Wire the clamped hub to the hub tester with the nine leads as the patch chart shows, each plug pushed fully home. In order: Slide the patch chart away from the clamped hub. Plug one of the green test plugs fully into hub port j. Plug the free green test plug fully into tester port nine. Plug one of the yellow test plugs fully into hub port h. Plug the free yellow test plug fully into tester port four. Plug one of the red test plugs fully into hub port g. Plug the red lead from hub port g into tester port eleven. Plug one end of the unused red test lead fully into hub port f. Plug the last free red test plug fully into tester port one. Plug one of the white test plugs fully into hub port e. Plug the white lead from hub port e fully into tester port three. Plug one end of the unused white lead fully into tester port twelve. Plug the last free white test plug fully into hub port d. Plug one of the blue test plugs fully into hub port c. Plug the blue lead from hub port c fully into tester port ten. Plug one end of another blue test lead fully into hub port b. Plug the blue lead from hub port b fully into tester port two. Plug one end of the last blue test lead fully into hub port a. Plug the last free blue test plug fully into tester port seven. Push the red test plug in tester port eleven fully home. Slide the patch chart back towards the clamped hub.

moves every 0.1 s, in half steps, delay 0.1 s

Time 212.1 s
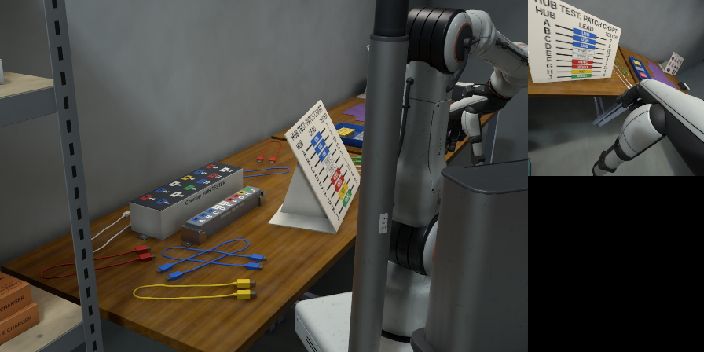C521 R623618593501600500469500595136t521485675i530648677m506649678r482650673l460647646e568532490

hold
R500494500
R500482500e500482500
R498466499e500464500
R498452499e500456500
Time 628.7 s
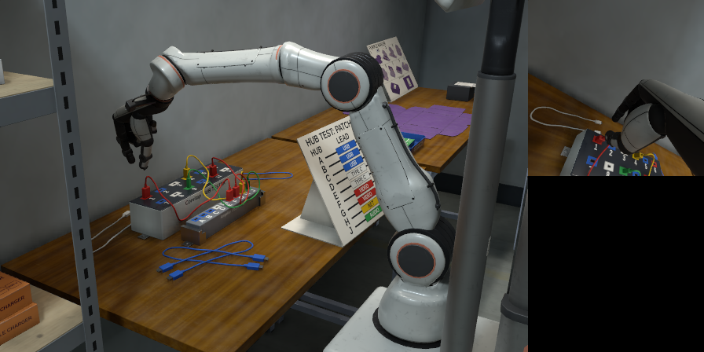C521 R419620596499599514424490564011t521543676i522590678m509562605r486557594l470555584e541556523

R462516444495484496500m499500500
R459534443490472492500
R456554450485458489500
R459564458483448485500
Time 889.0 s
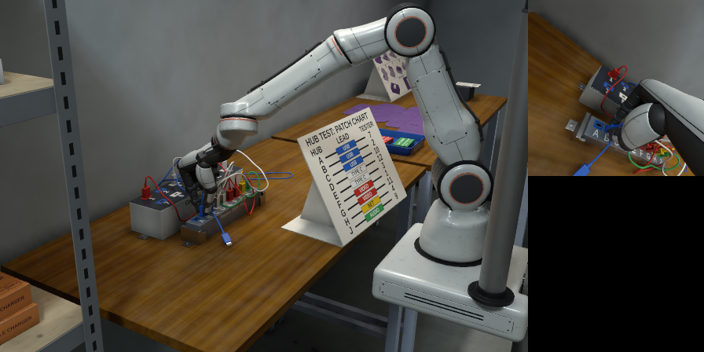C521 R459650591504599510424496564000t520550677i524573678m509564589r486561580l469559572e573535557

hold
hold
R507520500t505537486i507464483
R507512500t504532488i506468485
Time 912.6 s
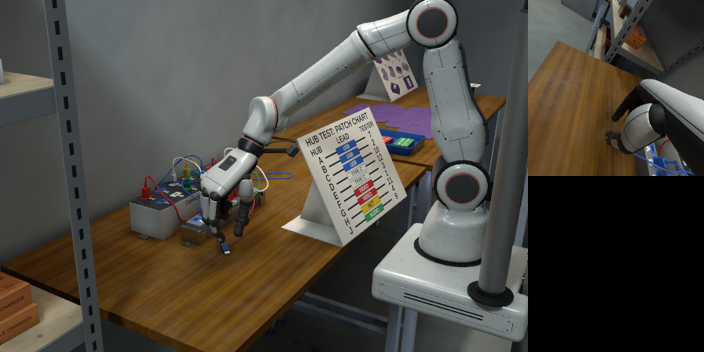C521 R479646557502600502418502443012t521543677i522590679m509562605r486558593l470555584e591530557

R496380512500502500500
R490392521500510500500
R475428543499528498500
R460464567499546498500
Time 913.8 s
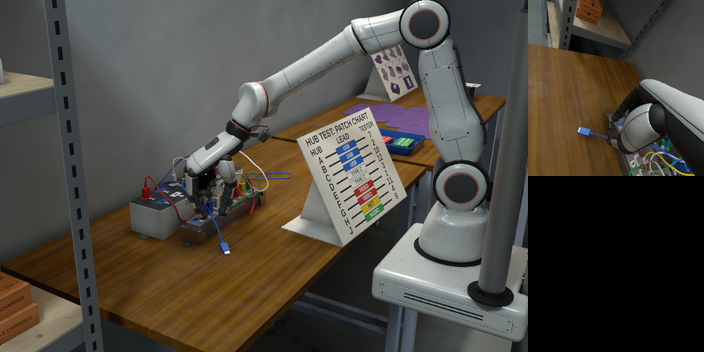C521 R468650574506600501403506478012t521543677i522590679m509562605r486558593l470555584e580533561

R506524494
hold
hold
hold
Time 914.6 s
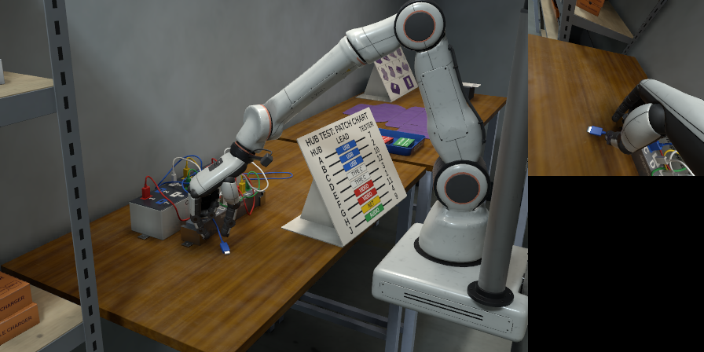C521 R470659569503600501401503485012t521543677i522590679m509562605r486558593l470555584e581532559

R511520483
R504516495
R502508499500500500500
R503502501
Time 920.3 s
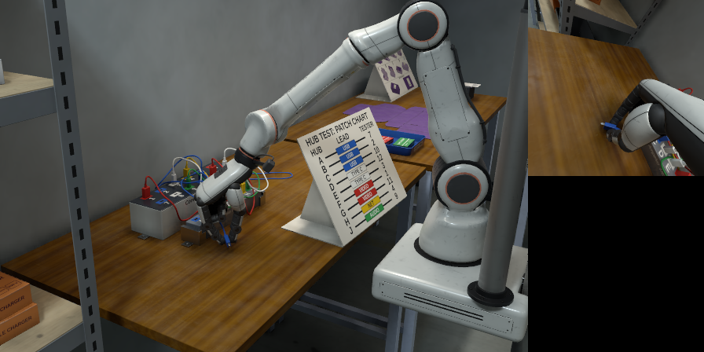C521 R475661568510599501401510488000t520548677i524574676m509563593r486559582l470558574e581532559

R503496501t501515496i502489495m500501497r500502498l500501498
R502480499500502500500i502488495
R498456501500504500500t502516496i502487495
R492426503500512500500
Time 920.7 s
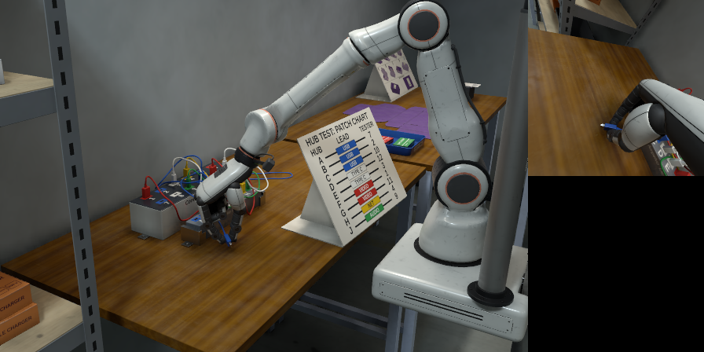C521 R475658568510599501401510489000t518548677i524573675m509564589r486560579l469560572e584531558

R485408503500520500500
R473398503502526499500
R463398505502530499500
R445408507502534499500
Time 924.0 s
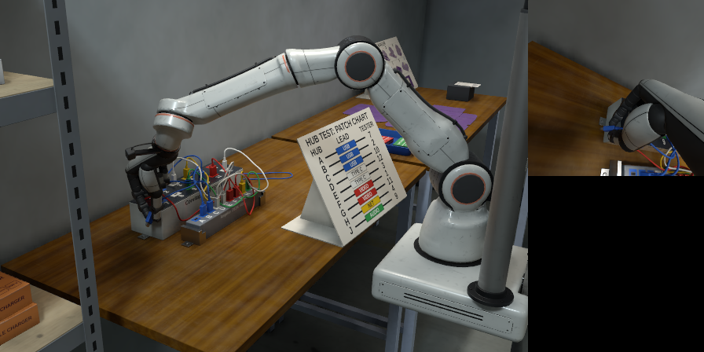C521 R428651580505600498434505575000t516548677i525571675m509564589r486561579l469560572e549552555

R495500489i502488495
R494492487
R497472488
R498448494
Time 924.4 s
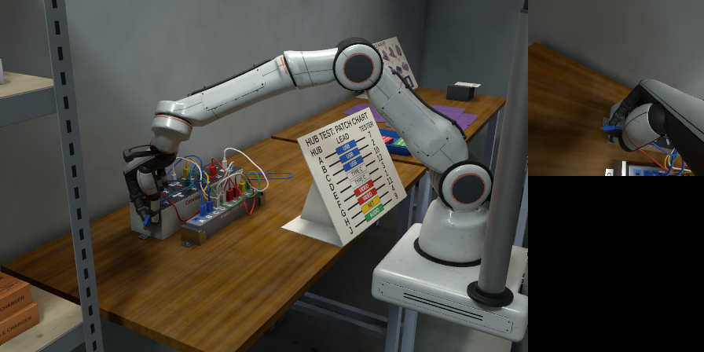C521 R426650578505600497434505575000t516548677i526571675m509564589r486561579l469560572e548553554

R501420502505498497500
R504402507512498492500t507515496
R509394518523500485500
R513398534535500477500
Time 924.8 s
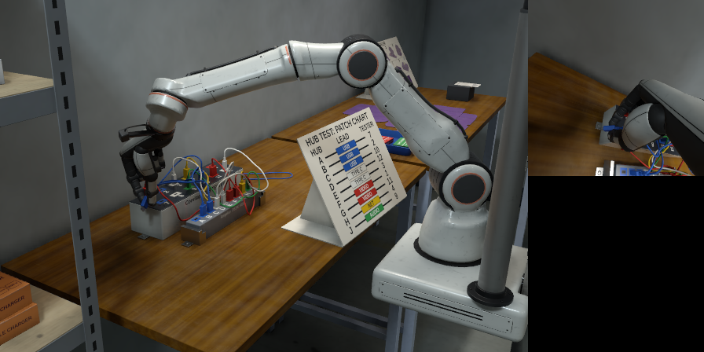C521 R427633579509600504434503575000t516548677i526571675m509564589r486561579l469560572e549551553

R511420560542500473500
R508448581543500471500
R503474599543500471500
R499492608538500475500
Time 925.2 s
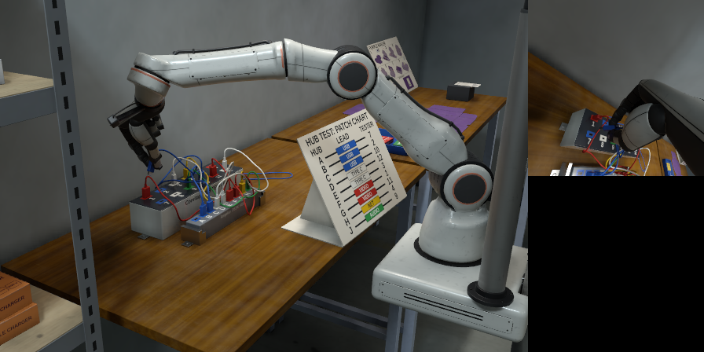C521 R429617594527591533434493574000t517548677i526571675m509564589r486561579l469560572e540561552

R497522598525500484500
R497544583515500490500
R499548549
R500542519
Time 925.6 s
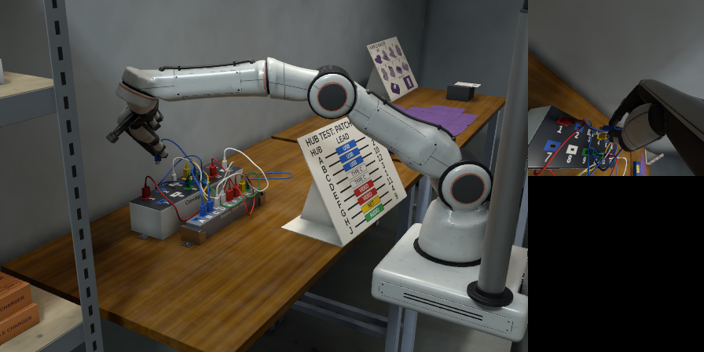C521 R429622614537581546433489573000t517548677i526571675m509564589r486561579l469560572e534570557

R503522501
hold
R503498501
hold
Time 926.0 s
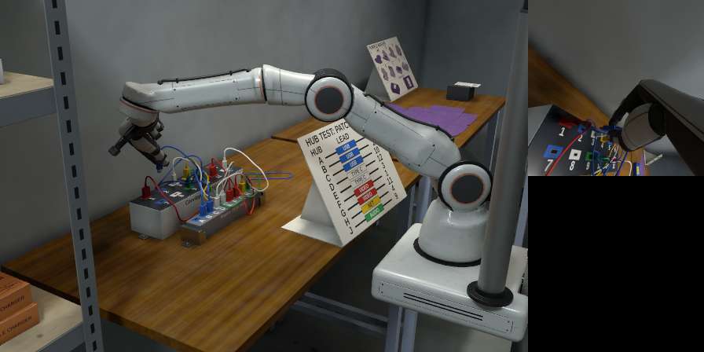C521 R429626615537581547433488573000t517548677i526571675m509564589r486561579l469560572e534570557

Rt508515496
hold
R503504501501502502500
R504514499505506504500
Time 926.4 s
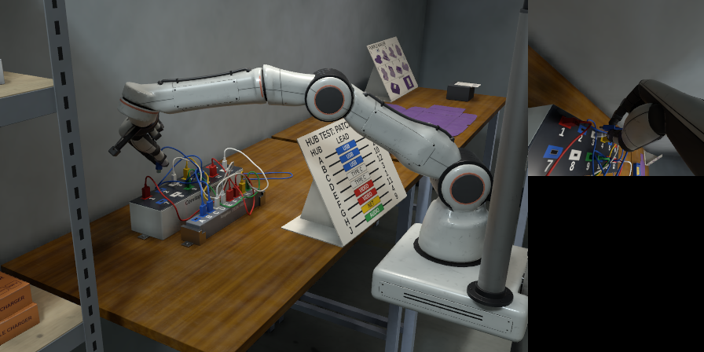C521 R429627615537581547433488573000t518547677i526572675m509564589r486561579l469560572e534570557

R508524497506508506500
R507530496506506506500
R505526497504504502500
R504522499
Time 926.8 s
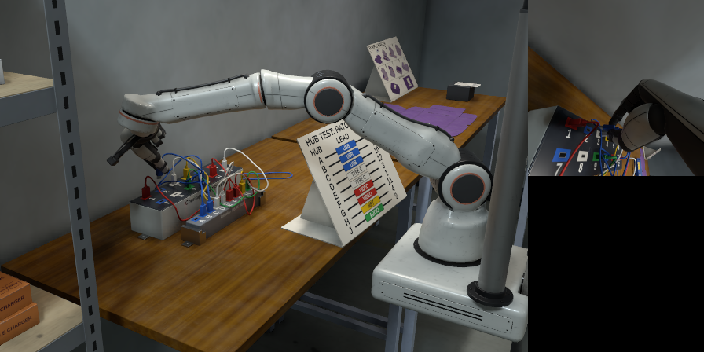C521 R429632614536580548437483576000t518547677i526572675m509564589r486561579l469560572e533571556

R503518501
R503514501
R503508501
R503502501
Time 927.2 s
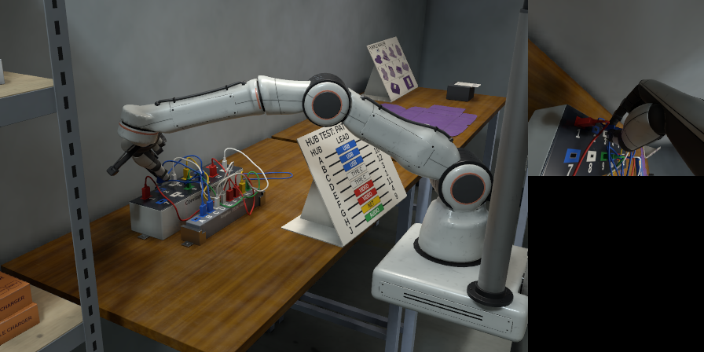C521 R429636614537580548437483576000t518547677i526572675m509564589r486561579l469560572e533572555

hold
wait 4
R504496499
hold
hold
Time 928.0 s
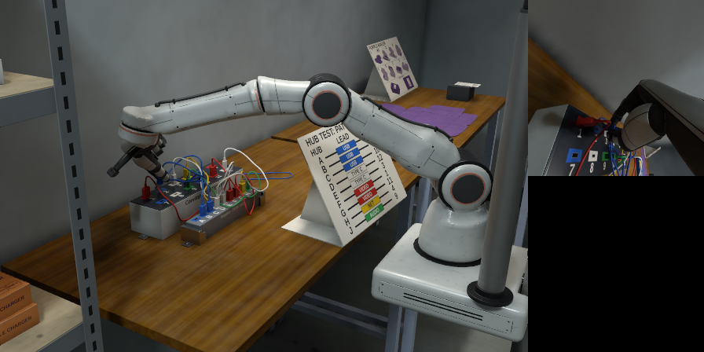C521 R429636614536580548437483576000t518547677i526572675m509564589r486561579l469560572e533572555

hold
R502500499502496496500
R501502497505492489500
R499504496504490488500
R501506497503492491500
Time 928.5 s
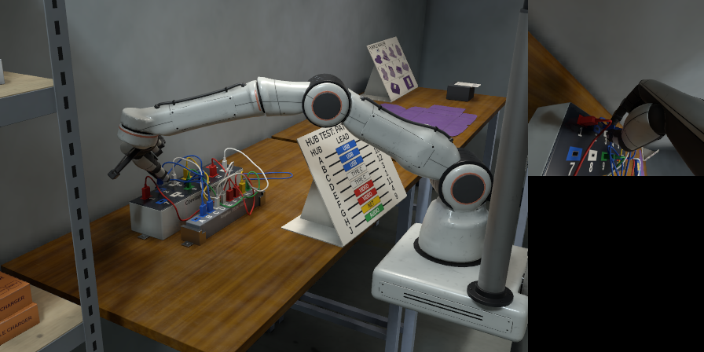C521 R429637613539577551433485573000t518547677i526572675m509564589r486561579l469560572e532573555

R502506499
R503508501
R505506504
R506502506
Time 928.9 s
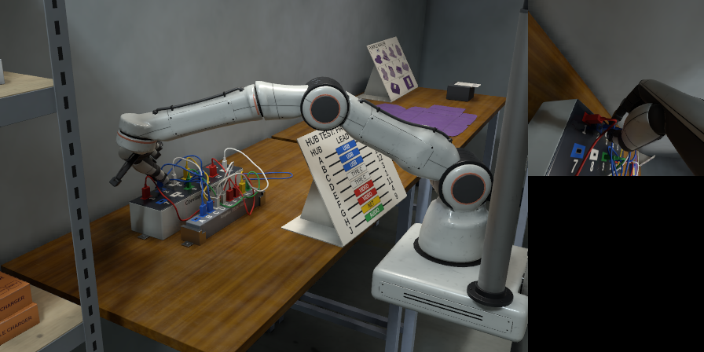C521 R429639613540575553431486571000t518547677i526572675m509564589r486561579l469560572e532574555

R506500506500498500500
R506502506505498497500
R502504499513500491500t505521494i500492497
R496506491522500486500
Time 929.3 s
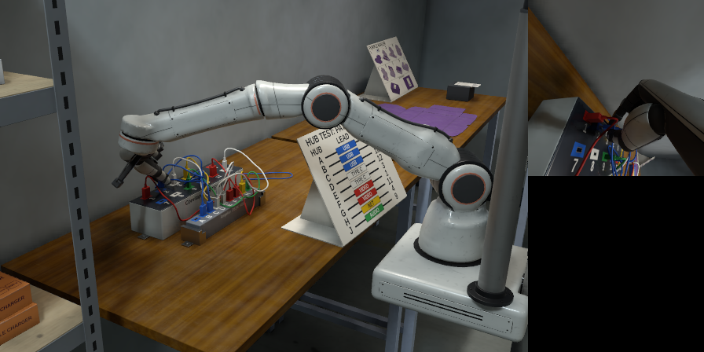C521 R430639614541573555430485570000t519547677i526572675m509564589r486561579l469560572e531576554

R494508487523500487500
R495506489518500491500
R500504493510500493500
Rt506519494i501488495
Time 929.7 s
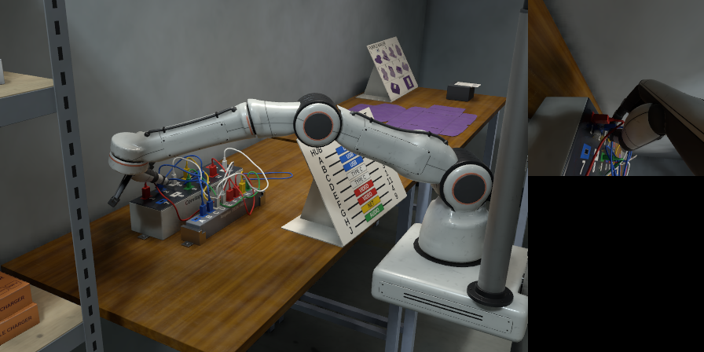C521 R428640612546561565429482568000t516550676i525575677m509564589r486561579l469560572e527584551

hold
hold
R504500499503498505500
R508500497507494510500
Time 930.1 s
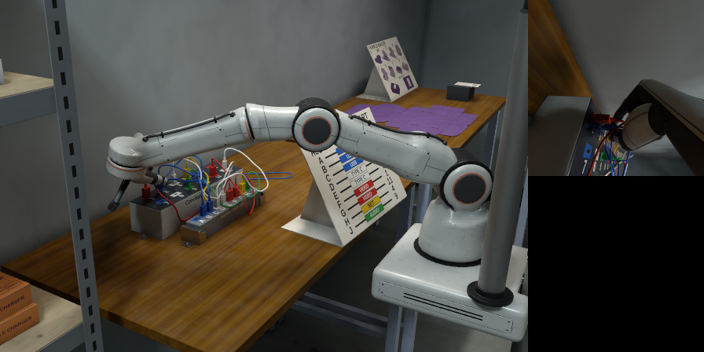C521 R428640612546560565429481568000t516551676i524575676m509564589r486561579l469560572e527583551

R509500496508492512500
R508502497507492510500
R506502498
hold
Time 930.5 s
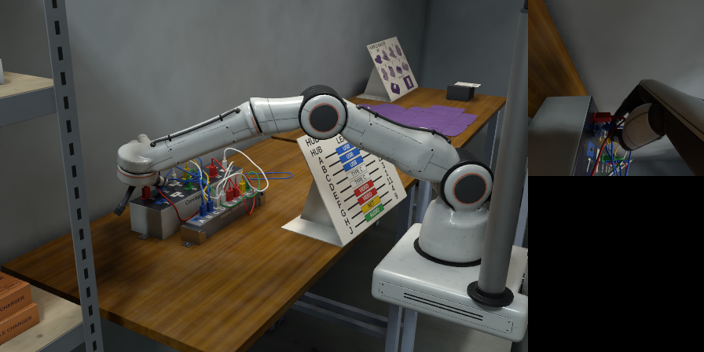C521 R429640612538559571427473562000t516551676i524575677m509564589r486561579l469560572e531576550

hold
R504500502490500507500
R507498503478500514500
R509496506472500519500
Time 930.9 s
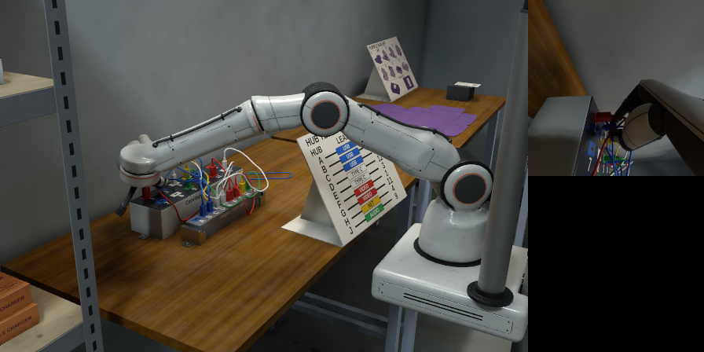C521 R429640612536564568428473563000t515551676i524575677m509564589r486561579l469560572e533572551

R508496504470500520500
R507496503470500517500
R505496504475500514500
R504498502485500510500
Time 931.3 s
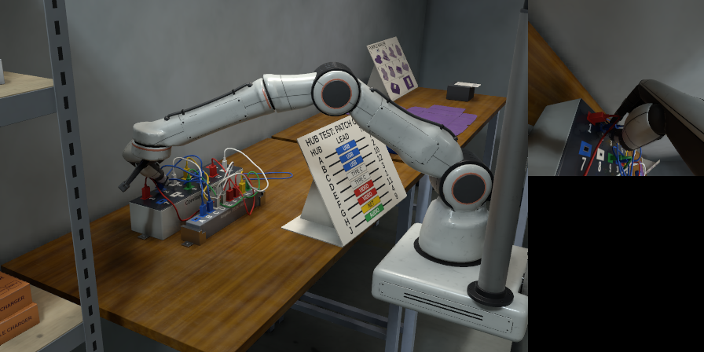C521 R429640612527580553431478569000t515552676i523576677m509564589r486561579l469560572e539563555

hold
hold
hold
R503498501490500507500
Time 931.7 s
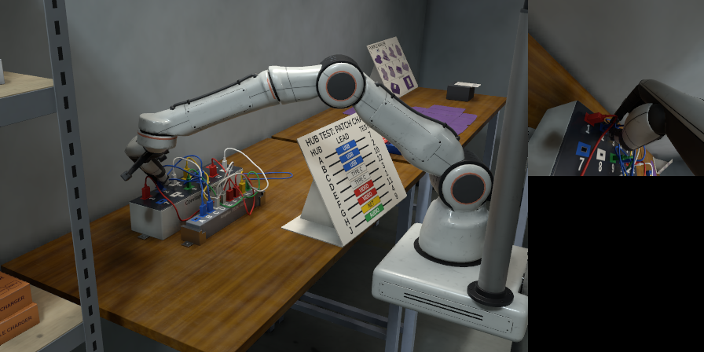C521 R429640612524583550431479569000t515552676i523576677m509564589r486561579l469560572e539562555

R504498502480500513500
R507496507475500516500
R506496506472500519500
R505496504473500518500
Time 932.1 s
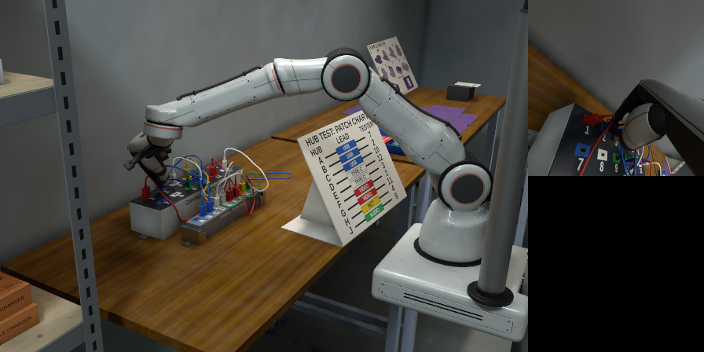C521 R429640612516591537433483572000t515552675i523576677m509564589r486561579l469560572e545556559

R505496504477500515500
R504496502485500510500
hold
hold
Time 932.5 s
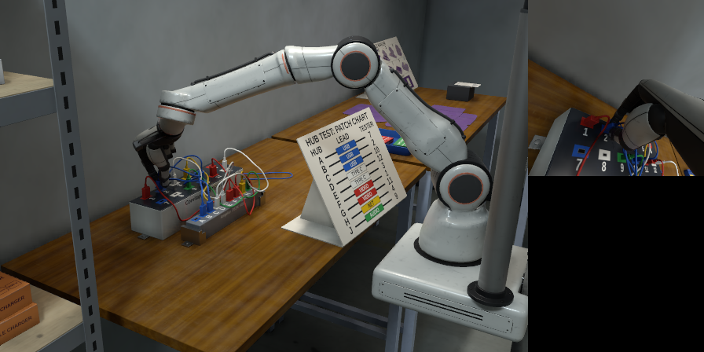C521 R429640612508597524434487574000t515552675i523577677m509564589r486561579l469560572e549553561

R503500501501502502500t508520493i503482493
R504504499501504502500t510532487i506471486m500500501r499500501l501499501
R504508499503504501500t510537484i507466483
R504510499m499500500r500501500
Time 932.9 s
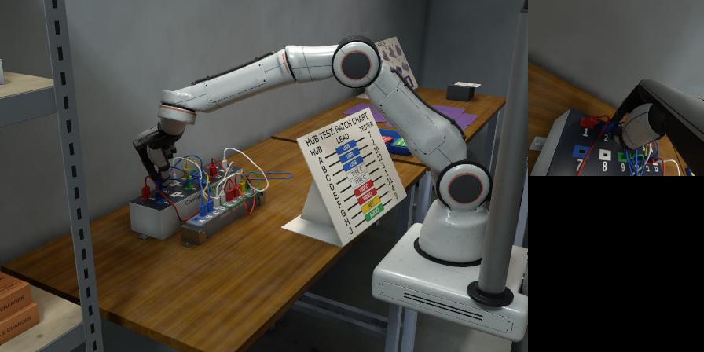C521 R429640612507597524436486575000t515554675i523576677m510564590r486560580l469559573e548553561

R504512499m500500499r500501499l500500499
R506516498500502500500
R506518498
R506520498503500501500
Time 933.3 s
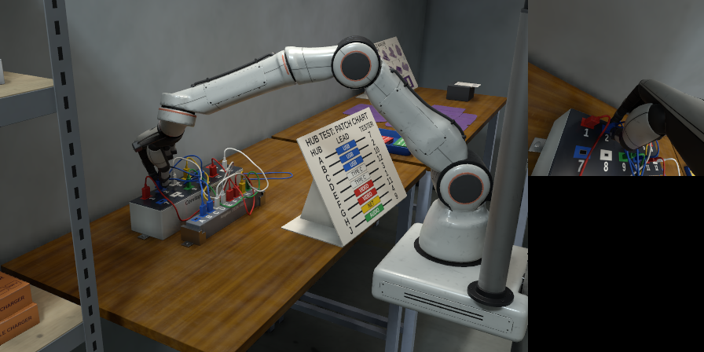C521 R430641612507597525437485576000t514554675i523577677m510564589r486561579l469559572e548553560

hold
hold
hold
R504516499
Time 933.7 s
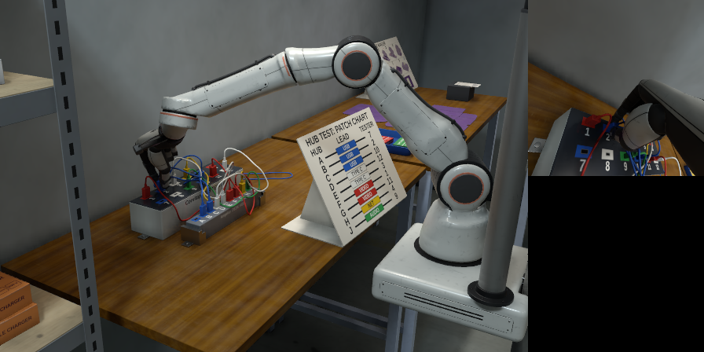C521 R430642612506596526437483576000t514555675i523577677m510564589r486561579l469559572e548553560

R506520498
R506522498
R506524498502500499500
hold
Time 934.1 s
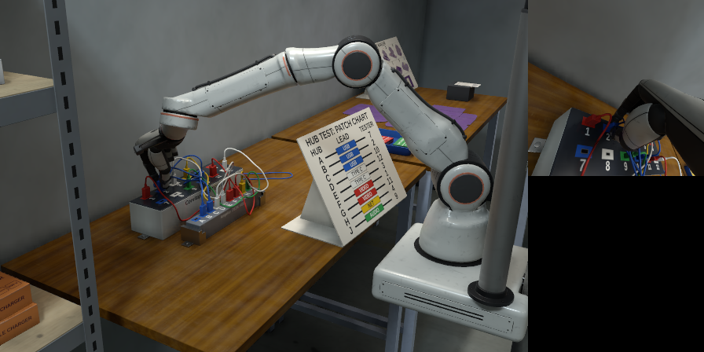C521 R430642612505596527437482576000t514555674i523577677m510564589r486561579l469559572e548552560

hold
hold
R506518498t511529489i506470487
R506510498t510525491i505474489
R504504499t510522493i504477491
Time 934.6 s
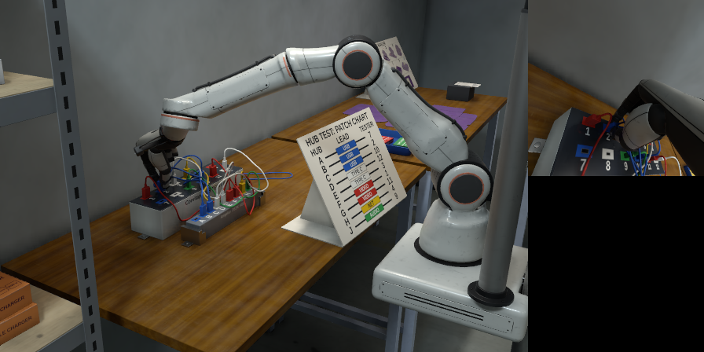C521 R430642612505596527437482576000t514555675i523577677m510564589r486561579l469559572e549552560

R504498499t509521493i504478491
Rt509520494i504480492
Rt509519494i504481493
Rt509518494i503482493
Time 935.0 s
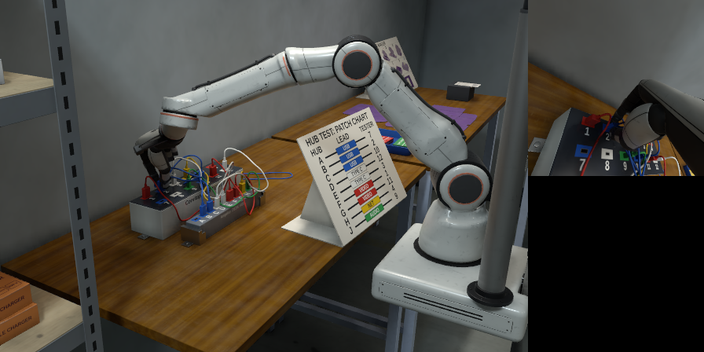C521 R430641612506596527437483576000t516554675i525577678m510564589r486561579l469559572e549552560

hold
R503500498t507517495i501483493
R503498498t507510497i501489496m500500503r500499502l501499502
R503496498t506499500i499502499m499499506r500499506l501497508
Rt506491501i498511500m499496511r500495510l501498507
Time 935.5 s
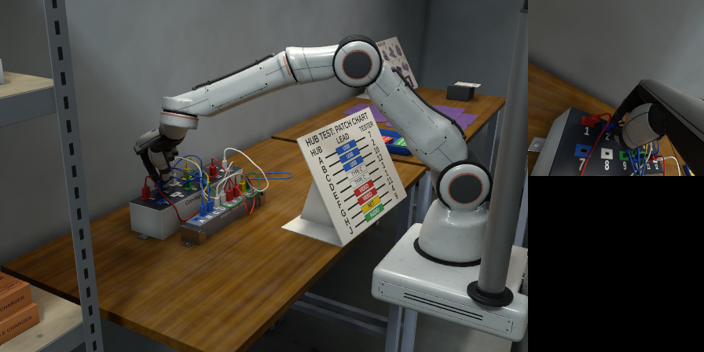C521 R430641612506596527437483576000t516553676i524579678m509563592r486560582l469557575e549552560

Rt505489501i497512500m499498512r500497511l501498509
R504496502t503490501i498511501m500500508
R504496502t501495501i499504501m500502506r500500503
R501496502t500499500m500501504r500500502l501500502
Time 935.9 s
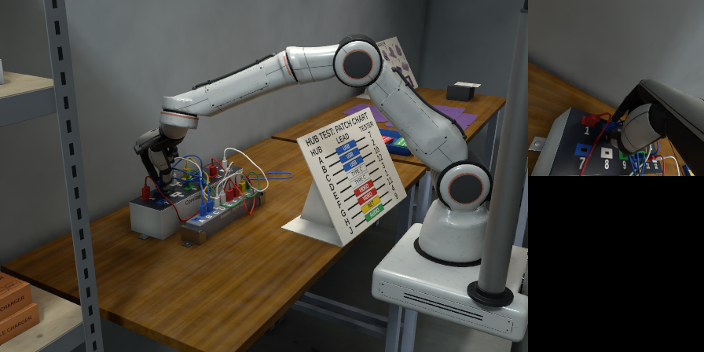C521 R430641611506596527437483576013t522542677i522591678m509562604r486557593l470555584e549552560

R500494500
R499488498t499501500m500500502
R498480497
R497470495t500501500m499500500
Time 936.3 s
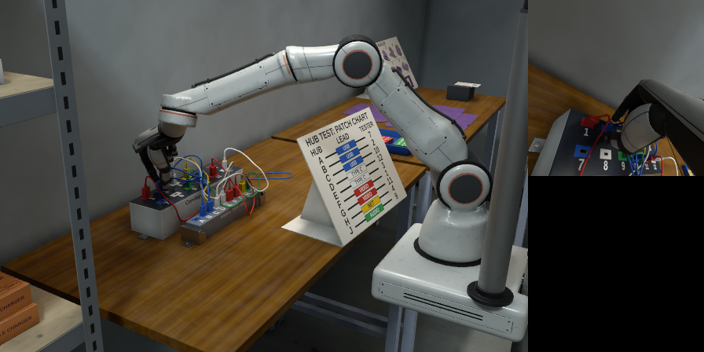C521 R430639611506596527437483576012t521543677i522590679m509562607r486557594l470555585e549552560

R493458493m500500499
R491442489
R489430490m500500499
R493430493
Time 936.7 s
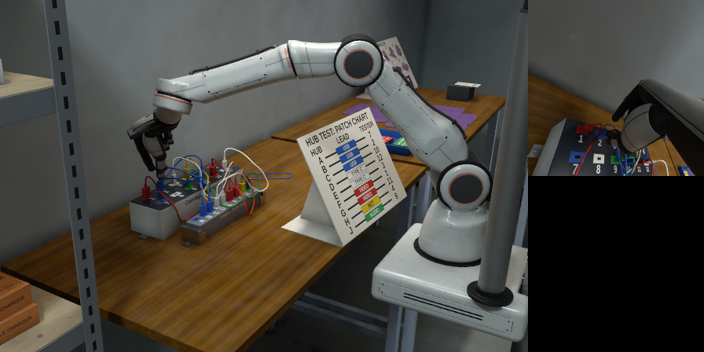C521 R427627609506596527437483576012t521543677i522590678m509562606r486557594l470555585e549551559

R495438496
R498464497
R502488499
hold
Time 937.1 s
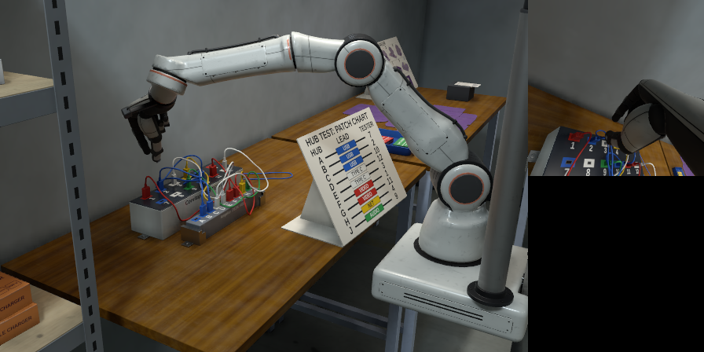C521 R426619608506596527437483576012t521543677i522590678m509562606r486557594l470555585e549551558

hold
R514478515i501500500
R525458531
R540438550498502501500
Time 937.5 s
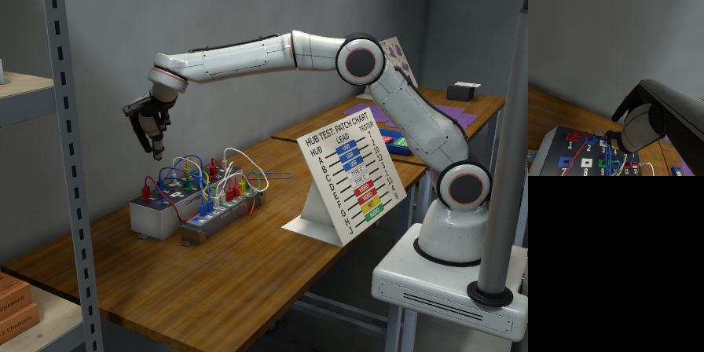C521 R428615611506596527437483576011t521543677i523590678m509562606r486557594l470555585e552549559

R549434564497504499500
R558450581500514500500
R565476596500522500500i499500500
R569494601500528500500
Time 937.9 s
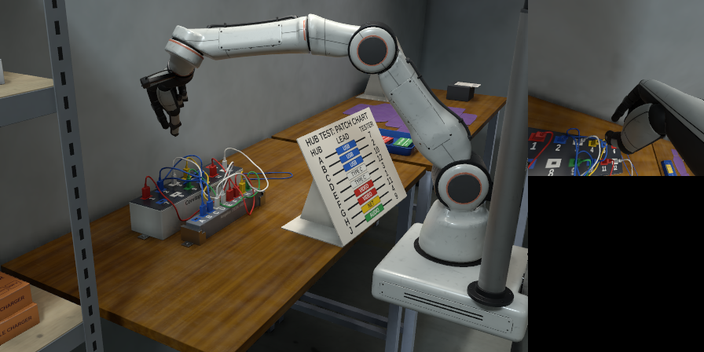C521 R440605628508596525444483581011t521543677i523590678m509562606r486557594l470555585e558545564

R571494604500530500500
R571496604502530499500
R570498607501530497500
R565512603501532497500
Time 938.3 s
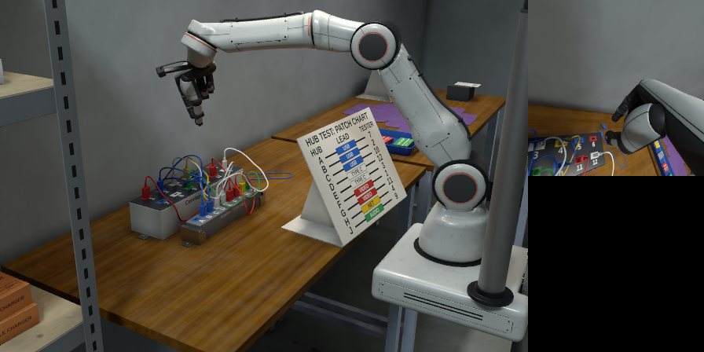C521 R455604651514597522464484592011t521543677i522590678m509562606r486557594l470555585e560545571

R561526604502536499500
R558540603502540499500
R554548601502542499500
R551554600502542499500
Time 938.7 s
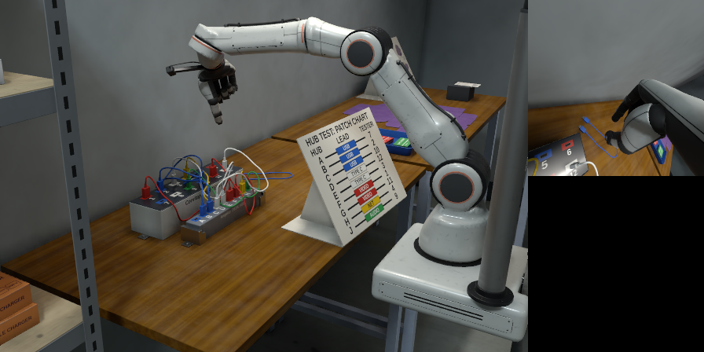C521 R468612673519597517492485598011t521543677i522590678m509562606r486557594l470555585e555552581

R550556594499540503500
R543564570491532515500
R535572542484524530500
R526586519484522530500
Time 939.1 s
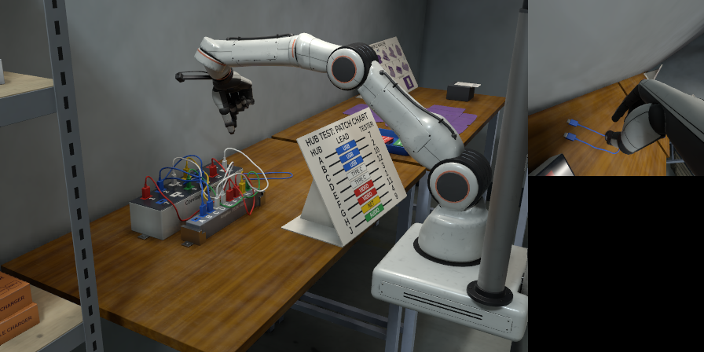C521 R477627688511599505517493598011t521543677i522590678m509562606r486557594l470555585e554560591

R518602505488522522500m499500500
R507610500490518514500
R506600501491512508500
R499572503496506505500i501500500
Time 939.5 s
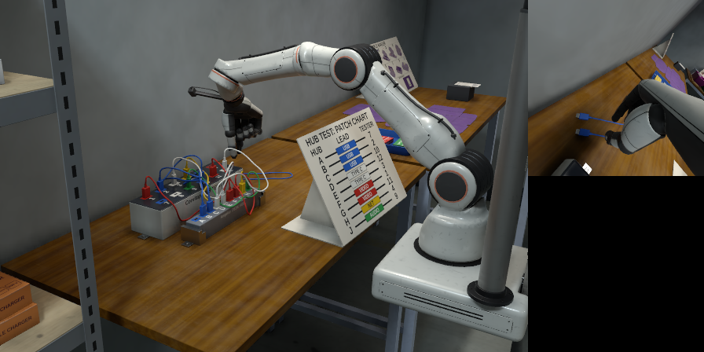C521 R479650689499600495531505595011t521543677i522590678m508562606r486557594l470555585e554563596

R494542502499502503500
R494518499
hold
hold
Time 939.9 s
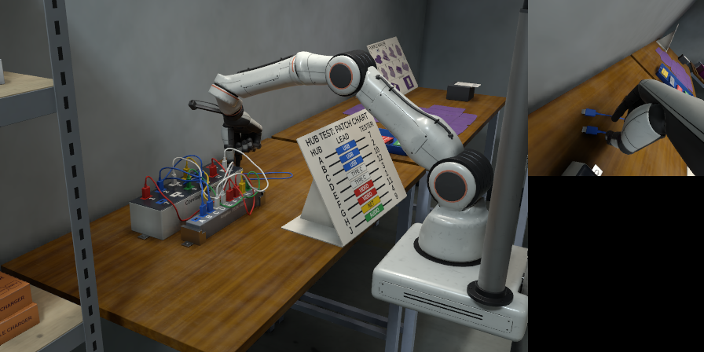C521 R477656689498600495531505595011t521543677i523589678m508562606r486557594l470555585e552565597

Rm499500499
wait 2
Rm499499500
R501498497i501501500
hold
Ri501501500m499500500
hold
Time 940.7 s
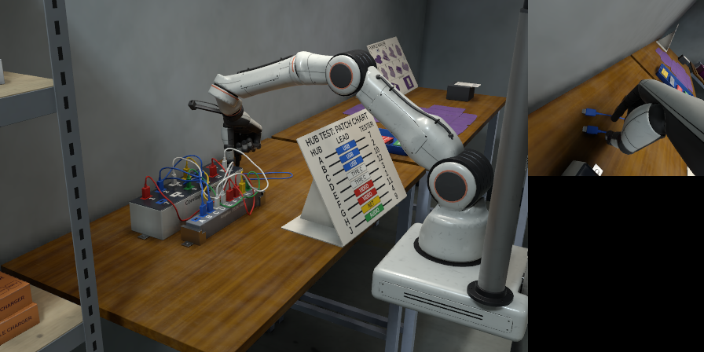C521 R477656689498600495531505595011t521543677i525589678m506562606r486557594l470555585e552565597

Rm499500500
R494504502500498500500m499500499
R481512503502492499500i500501500
R472520504504488499500m498500499
R467524505506488498500i501501500
